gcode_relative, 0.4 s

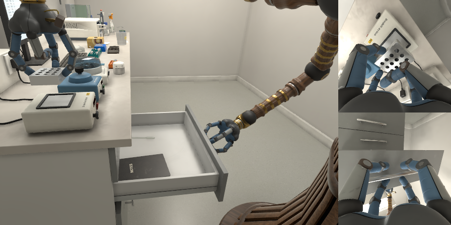R 445 -61 34, 35 91 -23, -60 40 69, 49, tips 0 -34 179, 35 0 179, 0 35 179, -35 0 179. L 748 486 448, 0 0 -100, -71 70 0, 15, tips 0 -34 122, 45 0 178, 0 -69 179, -44 0 178. Camera 94 798 640, 51 -74 -45, -81 -58 3

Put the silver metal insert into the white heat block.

T1 G91 G1 X0.0 Y0.0 Z0.0 A0.0 B0.0 C0.0 S49.9
T2 G91 G1 X-7.0 Y-1.4 Z-25.3 A-0.1 B-4.2 C1.3 S16.0
